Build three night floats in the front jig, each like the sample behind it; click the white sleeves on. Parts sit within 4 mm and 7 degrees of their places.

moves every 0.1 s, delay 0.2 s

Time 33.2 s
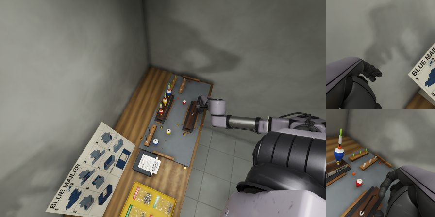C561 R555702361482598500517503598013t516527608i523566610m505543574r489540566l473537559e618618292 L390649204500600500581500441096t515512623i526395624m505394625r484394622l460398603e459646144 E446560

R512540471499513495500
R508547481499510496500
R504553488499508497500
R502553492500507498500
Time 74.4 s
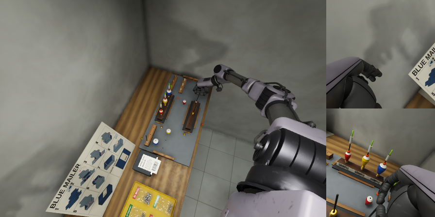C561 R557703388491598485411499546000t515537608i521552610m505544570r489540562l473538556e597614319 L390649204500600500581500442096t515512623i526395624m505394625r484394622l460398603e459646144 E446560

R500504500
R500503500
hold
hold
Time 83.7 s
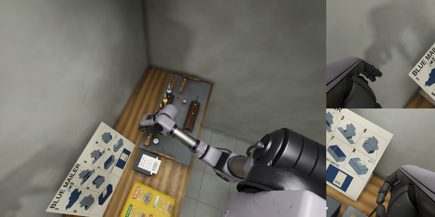C561 R477699325494598483405499531000t516538608i521552610m505544570r489540562l473538556e561655270 L390649204500600500581500441096t515512623i526395624m505394625r484394622l460398603e459646144 E446560

R543495532500483500500
R545497529500483500500
R547499526500483500500
R549500523500483500500
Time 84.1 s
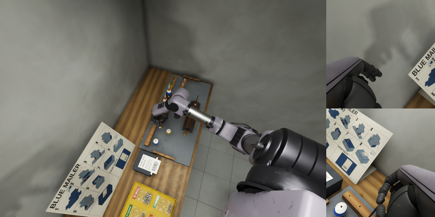C561 R497696340499599483400500503000t516538608i521552610m505544570r489540562l473538556e583641297 L390649204500600500581500441096t515512623i526395624m505394625r484394622l460398603e459646144 E446560

R549500519500484500500
R550501514500484500500
R552502512500483499500
R550504508500484499500
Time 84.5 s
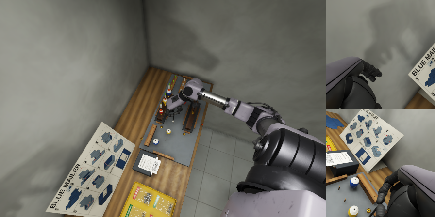C561 R516696348503599484402500481000t516538608i521552610m505544570r489540562l473538556e593629308 L390649204500600500581500441096t515512623i526395624m505394625r484394622l460398603e459646144 E446560

R546505504500485500500
R536506501500488500500
R523506500500493499500i500497498r500500499
R512505498500496499500
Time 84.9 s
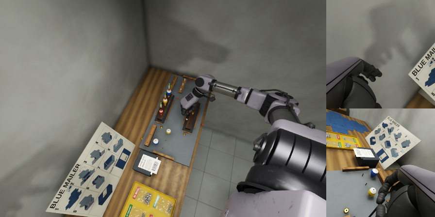C561 R539698351507599487409501458000t516538608i521552610m505544570r489540562l473538556e602615315 L390649204500600500581500441096t515512623i526395624m505394625r484394622l460398603e459646144 E446560

R507504499500497500500
R504504500
R502504500
R501502499500500499500
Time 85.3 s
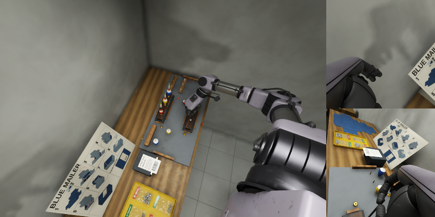C561 R542700351508599487412501453000t516538608i521552610m505544570r489540561l473538556e602615314 L390649204500600500581500441096t515512623i526395624m505394625r484394622l460398603e459646144 E446560

hold
R500500500
hold
hold
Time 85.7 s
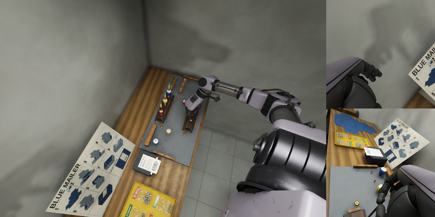C561 R543700351508599487412501453000t516538608i521552610m505544570r489540561l473538556e602616314 L390649204500600500581500441096t515512623i526395624m505394625r484394622l460398603e459646144 E446560

R499503499
R498507498
R497509498
R498508499
R499506499
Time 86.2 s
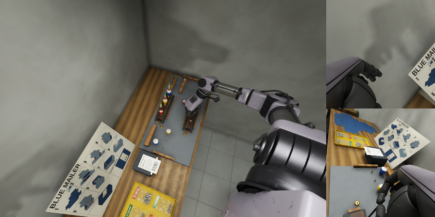C561 R542702350508599487412501453000t516538608i521552610m505544570r489540561l473538556e601618313 L390649204500600500581500441096t515512623i526395624m505394625r484394622l460398603e459646144 E446560

R500505500
R500504500
R500503500
hold
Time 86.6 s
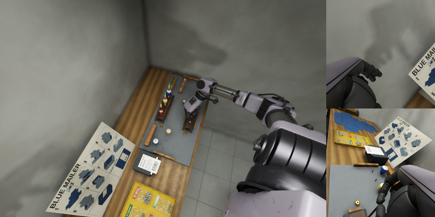C561 R542705350508599487412501453000t516538608i521552610m505544570r489540561l473538556e599621312 L390649204500600500581500441096t515512623i526395624m505394625r484394622l460398603e459646144 E446560

hold
hold
R500501500
R500502500
hold
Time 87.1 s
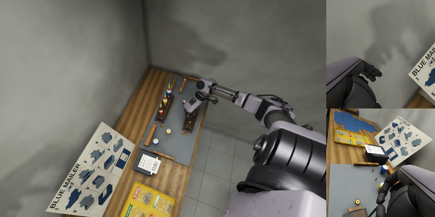C561 R542705350508599487412501453000t516538608i521552610m505544570r489540561l473538556e599621312 L390649204500600500581500441096t515512623i526395624m505394625r484394622l460398603e459646144 E446560

hold
hold
R502511502
R503520503t500501500i500498499
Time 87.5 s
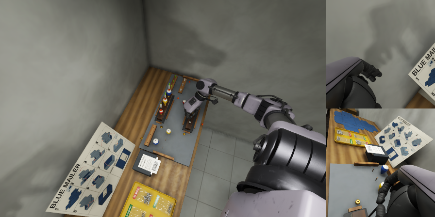C561 R542706350508599487412501453000t516538608i521552610m505544570r489540561l473538556e598622311 L390649204500600500581500441096t515512623i526395624m505394625r484394622l460398603e459646144 E446560

R501515501i500499500
R500505500t500499500i500501500
hold
Rt500499500i500501500
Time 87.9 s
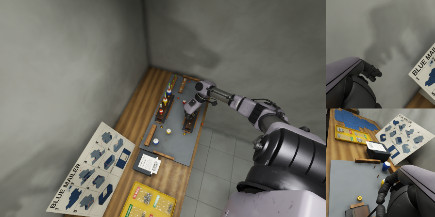C561 R543711351508599487412501453000t515537609i521552610m505544570r489540561l473538556e595626310 L390649204500600500581500442096t515512623i526395624m505394625r484394622l460398603e459646144 E446560

Rt500499500i500501500
Rt500497500i500503500
Rt501494500i501507500m500500501r500500501l500500501
Rt500495500m500500503r500500503l500500502
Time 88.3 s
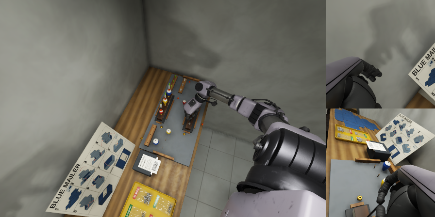C561 R543712351508599487412501453000t515535609i521554610m505544570r489540561l473538556e595626310 L390649204500600500581500441096t515512623i526395624m505394625r484394622l460398603e459646144 E446560

Rt500498500m500500504r500500504l500500503
Rt500501500
Rm500500502r500500502
R500499500t500501500i500501500
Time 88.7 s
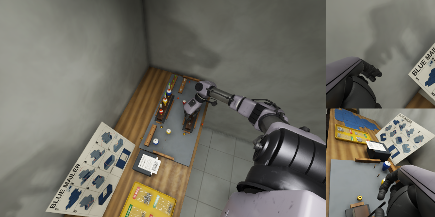C561 R543711351508599487412501453006t515531609i522560610m505543573r489540564l473538558e595626310 L390649204500600500581500441096t515512623i526395624m505394625r484394622l460398603e459646144 E446560

R500493500t500496500i501504500
R500486500t500495500i501506500
R500481501t500495500
R500482499
R499486495500497501500
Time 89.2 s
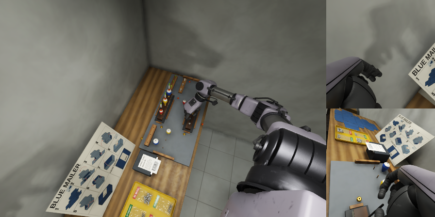C561 R543708351509599487412502453009t516530609i522564610m505543574r489540566l473538559e597624311 L390649204500600500581500441096t515512623i526395624m505394625r484394622l460398603e459646144 E446560

R498492489500493501500
R495497483500489501500
R494501478500486501500
R494504476501484501500
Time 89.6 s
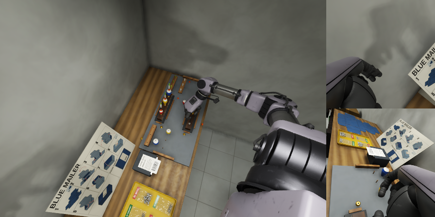C561 R542702347509599488415501447013t516527609i523566610m505543574r489540566l473538559e601619312 L390649204500600500581500441096t515512623i526395624m505394625r484394622l460398603e459646144 E446560

R493506475501483501500
R493507474500483501500
R493508474500483501500
R493510475501484500500
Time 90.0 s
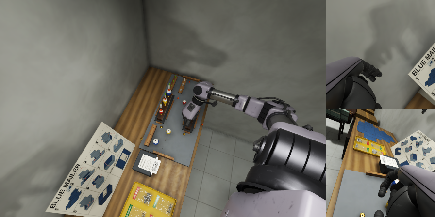C561 R540704339509599491428501431013t516527609i523566610m505543574r489540566l473538559e600623309 L390649204500600500581500441096t515512623i526395624m505394625r484394622l460398603e459646144 E446560

R493511474501484500500
R494512474500484501500
R494514475500483501500
R494518476500484500500
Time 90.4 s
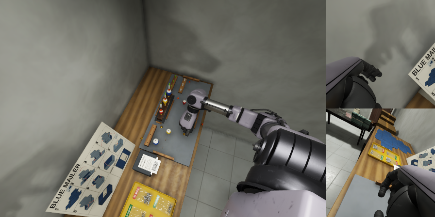C561 R537708328510599495447501415013t516527609i523566610m505543574r489540566l473538559e596632301 L390649204500600500581500442096t515512623i526395624m505394625r484394622l460398603e459646144 E446560

R493521477501485500500
R496523484501489500500
R498522492500493500500
R499514497500496500500
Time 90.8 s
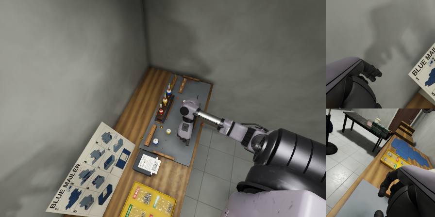C561 R534715317510599498469501405013t516527609i523566610m505543574r489540566l473538559e588643290 L390649204500600500581500442096t515512623i526395624m505394625r484394622l460398603e459646144 E446560

hold
hold
hold
hold
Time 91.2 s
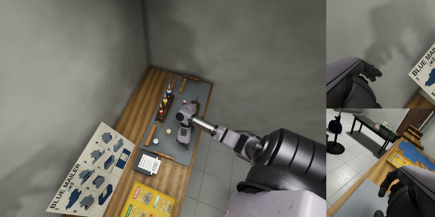C561 R533722315510600498475501403013t516527609i523566610m505543574r489540566l473538559e582647286 L390649204500600500581500442096t515512623i526395624m505394625r484394622l460398603e459646144 E446560

B497495507
B491485520
B486473534
B481462546
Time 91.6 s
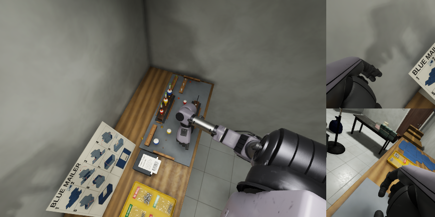C561 R533722316510600499477501403013t516527609i523566610m505543574r489540566l473538559e583647288 L392648202500600500582500443096t515512623i526395624m505394625r484394622l460398603e462646144 E446560

B477453557
B475448564
B473443570
B472442571
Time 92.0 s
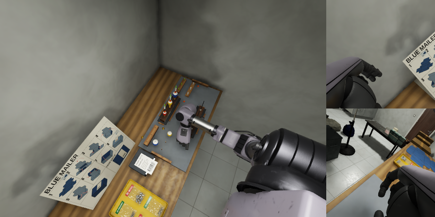C560 R536717322510600499478501402013t516527609i523566610m505543574r489540566l473538559e585642291 L396644207500600500583500444096t515512623i526395624m505394625r484394622l460398603e462642149 E446560

B472442572
B474446567
B477451560
B480459550
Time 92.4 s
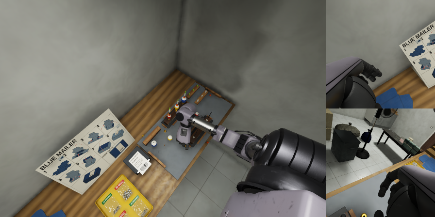C560 R536720321510599499481501402013t516527609i523566610m505543574r489540566l473538559e586645295 L399647202500600500585500447096t515512623i526395624m505394625r484394622l460398603e472645146 E446560

B485469539
B490480526
B495491512
hold
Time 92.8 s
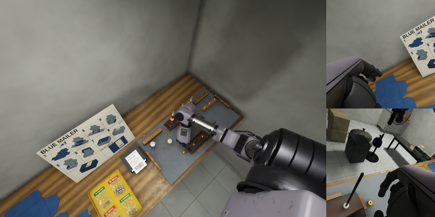C560 R535721319510599499478501402013t516527609i523566610m505543574r489540566l473538559e584646290 L395648204500600500583500444096t515512623i526395624m505394625r484394622l460398603e463645146 E446560

hold
hold
hold
hold
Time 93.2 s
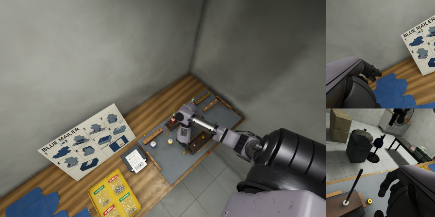C560 R535721318510600499477501403013t516527609i523566610m505543574r489540566l473538559e584646290 L393648205500600500582500443096t515512623i526395624m505394625r484394622l460398603e463645146 E446560

R499499497500498500500
R498499494500496500500
R495510488500492500500
R494523483501489501500
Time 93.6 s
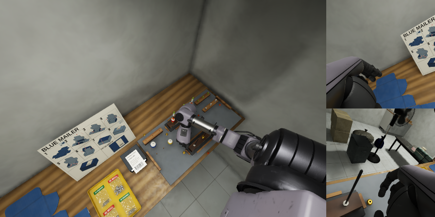C560 R534720317510600499480501402013t516527609i523566610m505543574r489540566l473538559e584646289 L393648205500600500582500443096t515512623i526395624m505394625r484394622l460398603e463645146 E446560

R492533480501487501500
R494535481501487500500
R494529485501489500500
R496521489501492500500
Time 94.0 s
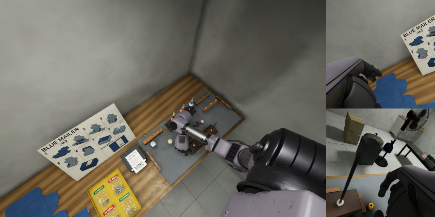C560 R532731311509600501495501400013t516527609i523566610m505543574r489540566l473538559e576650282 L393648205500600500582500443096t515512623i526395624m505394625r484394622l460398603e463645146 E446560

R498510494500496500500
hold
hold
hold
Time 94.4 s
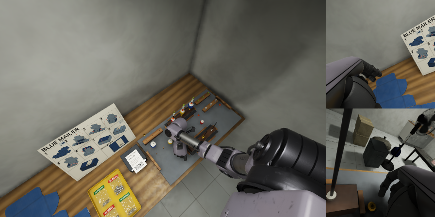C560 R531738307508600502505501400013t516527609i523566610m505543574r489540566l473538559e567653277 L393648205500600500582500443096t515512623i526395624m505394625r484394622l460398603e463645146 E446560

R503505501
R506509502
R505511501
R502511500
R500507500
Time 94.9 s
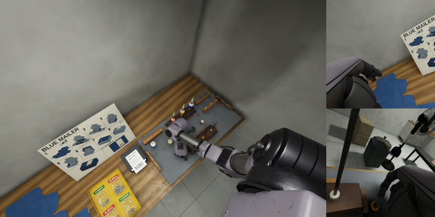C560 R532740307509600502504502400013t516527609i523566610m505543574r489540566l473538559e567653278 L393648205500600500582500443096t515512623i526395624m505394625r484394622l460398603e463645146 E446560

R500502500
Rt500503500i500499500
Rt500506500i500495500
hold
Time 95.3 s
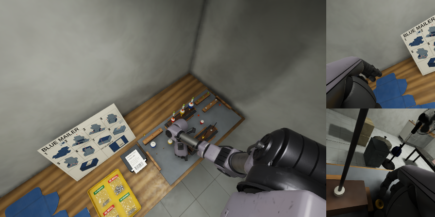C560 R532743307509600502504501400013t516527608i523566609m505543574r489540566l473538559e565653278 L393648205500600500582500443096t515512623i526395624m505394625r484394622l460398603e463645146 E446560

Rt500503500
Ri500496500
Ri500496500
Rt500502501i500496501
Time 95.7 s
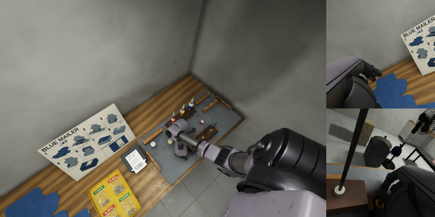C560 R532743307509600502504502400005t516532608i522562609m505543574r489540566l473538559e565653278 L393648205500600500582500443096t515512623i526395624m505394625r484394622l460398603e463645146 E446560

Rt500499500i500499500
Rm500500498r500500498l500500498
Rt500502499i500498499m500500497r500500497
Rm500500497l500500498
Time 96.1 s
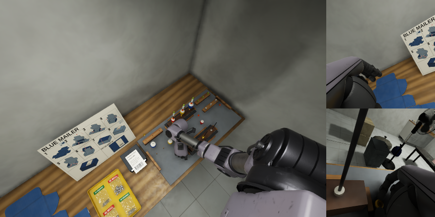C560 R532743307509600502504502400004t516532608i522559610m505543574r489540566l473538559e565653278 L393648205500600500582500443096t515512623i526395624m505394625r484394622l460398603e463645146 E446560

Rm500500497r500500498l500500498
hold
hold
R500496500
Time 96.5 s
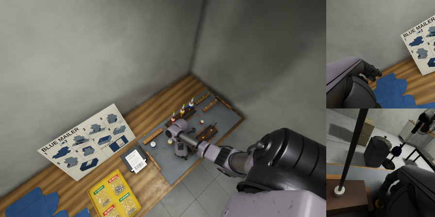C560 R532743307509600502504502400004t516532608i522559609m505544571r489540563l473538557e565653278 L393648205500600500582500443096t515512623i526395624m505394625r484394622l460398603e463645146 E446560

R500490500
R501481500500502500500
R501473500500506500500
R502463501500509500500
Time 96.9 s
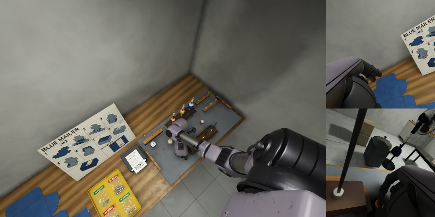C560 R532741307508600502505502400004t515532608i522559609m505543570r489540562l473538556e567653278 L393648205500600500582500443096t515512623i526395624m505394625r484394622l460398603e463645146 E446560

R503455503500511500500
R506452506500513500500
R509453508499515500500
R511462510499516500500
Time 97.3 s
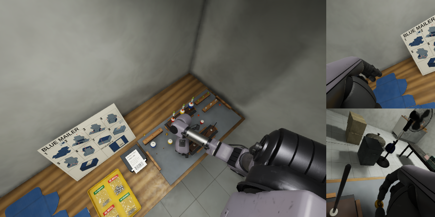C560 R533726308509600502493503400004t515532608i522559609m505544569r489540562l473538556e579650279 L393648205500600500582500443096t515512623i526395624m505394625r484394622l460398603e463645146 E446560

R512470511499517500500
R513479512498517501500
R514484513499518501500
R515488513499518501500
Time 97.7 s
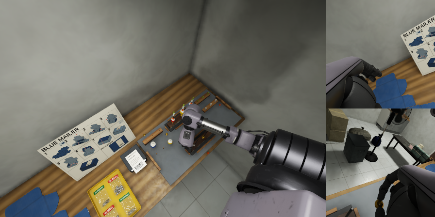C560 R537709312509600500470503405004t515532608i522559609m505543569r489540562l473538556e598639291 L393648205500600500582500443096t515512623i526395624m505394625r484394622l460398603e463645146 E446560

R513491511499516501500
R511494510499514500500
R508496508500511500500
R505499504
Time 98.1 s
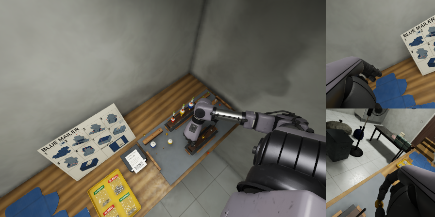C560 R543703317508600497448502415004t515532608i522559609m505543569r489540562l473538556e612622304 L393648205500600500582500443096t515512623i526395624m505394625r484394622l460398603e463645146 E446560

R502500502
hold
hold
R505501498
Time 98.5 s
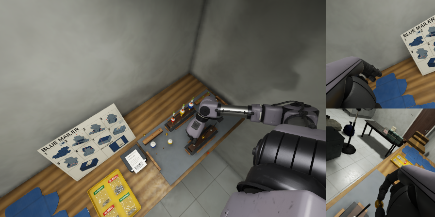C560 R545703319508600496440502420004t515532608i522559609m505543569r489540562l473538556e614615308 L393648205500600500582500443096t515512623i526395624m505394625r484394622l460398603e463645146 E446560

R508501496
R508502496
R505502498
R503503499
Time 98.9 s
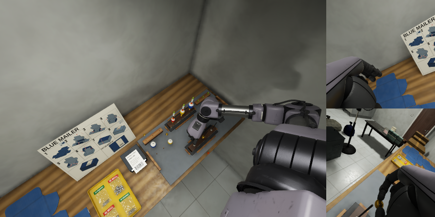C560 R547703318508600496440502420004t515532608i522559609m505543569r489540562l473538556e616613308 L393648205500600500582500443096t515512623i526395624m505394625r484394622l460398603e463645146 E446560

R501504499
R500507499
R500509500499501499500
R499512501497501496500
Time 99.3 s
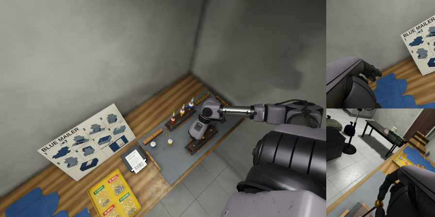C560 R549704318508600496440502420004t515532608i522559609m505543569r489540562l473538556e616613307 L393648205500600500582500443096t515512623i526395624m505394625r484394622l460398603e463645146 E446560

R499515500495500493500
R498517499493500491500
R498518499492500490500
R498519500494500492500
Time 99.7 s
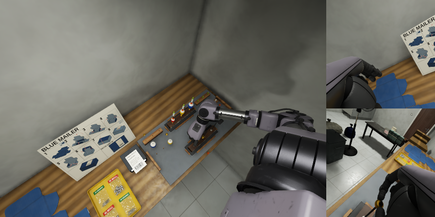C560 R549709318513599492439502421004t515532608i522559609m505543569r489540562l473538556e612623302 L393648205500600500582500443096t515512623i526395624m505394625r484394622l460398603e463645146 E446560

R498520500497499496500
R500527500
R500534499
R500533499
